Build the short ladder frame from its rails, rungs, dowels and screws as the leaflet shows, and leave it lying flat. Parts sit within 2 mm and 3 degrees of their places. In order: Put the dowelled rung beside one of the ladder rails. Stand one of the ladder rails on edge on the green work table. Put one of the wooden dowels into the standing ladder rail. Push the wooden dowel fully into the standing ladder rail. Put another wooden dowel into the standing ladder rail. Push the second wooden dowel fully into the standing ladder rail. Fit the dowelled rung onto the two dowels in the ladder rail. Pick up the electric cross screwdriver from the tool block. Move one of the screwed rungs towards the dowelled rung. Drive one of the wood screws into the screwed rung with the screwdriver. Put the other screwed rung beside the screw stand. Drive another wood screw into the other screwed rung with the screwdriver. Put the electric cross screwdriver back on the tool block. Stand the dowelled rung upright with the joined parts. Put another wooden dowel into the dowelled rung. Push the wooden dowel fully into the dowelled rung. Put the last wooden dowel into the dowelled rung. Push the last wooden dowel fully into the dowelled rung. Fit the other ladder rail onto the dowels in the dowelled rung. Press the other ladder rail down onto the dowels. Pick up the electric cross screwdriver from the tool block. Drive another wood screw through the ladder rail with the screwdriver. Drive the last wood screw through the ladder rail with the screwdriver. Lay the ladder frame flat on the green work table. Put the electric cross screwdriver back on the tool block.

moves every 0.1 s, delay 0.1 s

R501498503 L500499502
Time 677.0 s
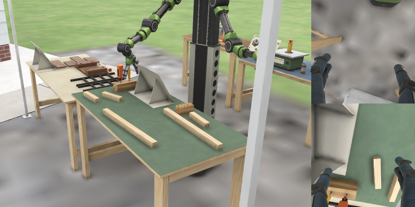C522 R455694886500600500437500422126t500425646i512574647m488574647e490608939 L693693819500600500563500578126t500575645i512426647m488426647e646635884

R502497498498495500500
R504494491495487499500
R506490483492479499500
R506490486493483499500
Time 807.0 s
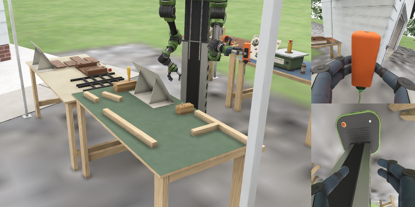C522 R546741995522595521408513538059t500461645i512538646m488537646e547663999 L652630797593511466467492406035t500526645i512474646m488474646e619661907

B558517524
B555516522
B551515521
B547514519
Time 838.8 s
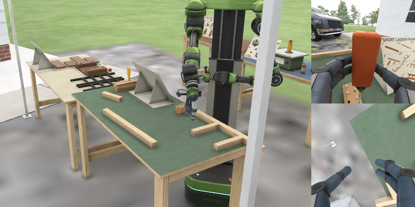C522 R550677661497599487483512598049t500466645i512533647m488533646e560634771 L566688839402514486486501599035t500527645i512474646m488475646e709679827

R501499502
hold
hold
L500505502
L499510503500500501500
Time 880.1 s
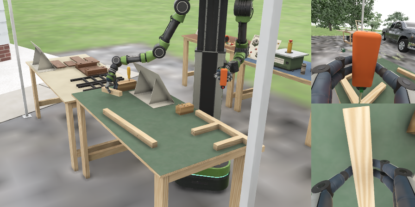C522 R415731896500600501562500578031t500475645i512524647m488524647e509652910 L613668786485509402401502515035t500527645i512475646m488475645e671655919

R507498489503495498500
R512497475506490496500
R519496457510484493500
R523494446512481492500
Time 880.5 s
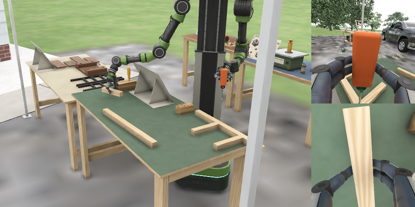C522 R417730892502600505556494582031t500475645i512524647m488524647e509652907 L614668787485509401401502515035t500527645i512475646m488475645e671655919

R527492440513480493500
R529491438513481494500
R531490438511482496500
R532489439509483497500
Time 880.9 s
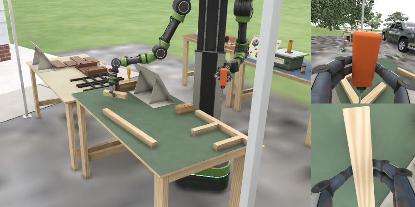C522 R426728871507597522535477591031t500475645i512524647m488524647e510652897 L613668786485509402401502515035t500527645i512475646m488475645e671655919

R533489440507485498500
R534490440505486499500
R536491441503487500500
R538492443501488500500
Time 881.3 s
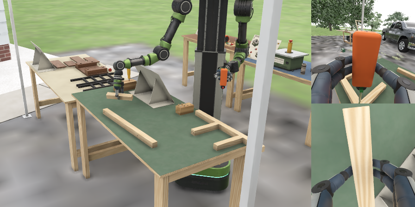C522 R438725851504595532517468593031t500475645i512524647m488524647e514652889 L613668786485509402401502515035t500527645i512475646m488475645e671655919

R540493445500489500500
R542494446498489500500
R545496448497489501500
R547496450496490501500
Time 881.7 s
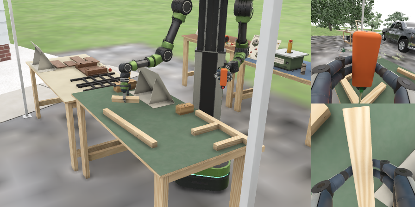C522 R452723831499595532504468595031t500475645i512524647m488524647e520653884 L613668786485509402401502515035t500527645i512475646m488475645e671655919

R549498452495490500500
R550498454494490499500
R553500457493490499500
R555500460492491499500
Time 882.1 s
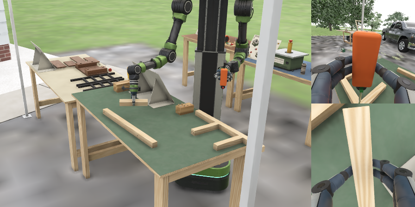C522 R469723814495596526492473596031t500475645i512524647m488524647e527654882 L614668786485509402401501515035t500527645i512475646m488475645e671655919

R558501463492491498500
R559502467492491498500
R561503470492491497500
R562504474492491497500
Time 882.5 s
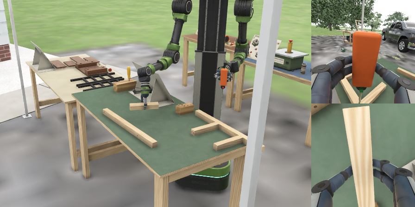C522 R488724801494598517481482597031t500475645i512524647m488524647e534656882 L614668786485509402401501515035t500527645i512475646m488475645e671655919

R564505479493491497500
R566506483493491497500
R567508488493491497500
R567509493494491497500
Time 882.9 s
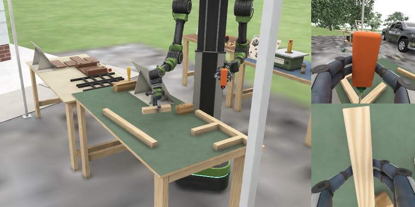C522 R511726794496600508470491595031t500475645i512524647m488524647e541658886 L614668786485509402401501515035t500527645i512475646m488475645e671655919

R567511500494490497500
R566513505495490497500
R565515512496489498500
R561516517497489499500
